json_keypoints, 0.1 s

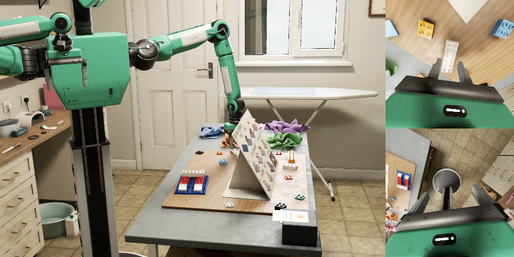R 403 -130 1348, 0 0 -100, 0 -100 0, 110. L 79 698 904, 0 -1 -100, -8 -100 1, 42. Base. Camera 1979 -308 1604, -89 36 -27, 39 92 -3
{"right": {"points": [403.7, -130.2, 1467.6, 403.5, -65.3, 1347.5, 403.5, -195.3, 1347.6]}, "left": {"points": [79.3, 698.6, 1023.6, 76.7, 667.3, 903.7, 81.6, 728.7, 903.4]}, "base": [0.0, 0.0, 0.000]}

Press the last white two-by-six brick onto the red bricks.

{"right": {"points": [403.7, -130.1, 1467.5, 403.5, -65.1, 1347.5, 403.6, -195.1, 1347.5]}, "left": {"points": [79.8, 698.7, 1023.5, 77.1, 667.3, 903.6, 82.0, 728.7, 903.3]}}
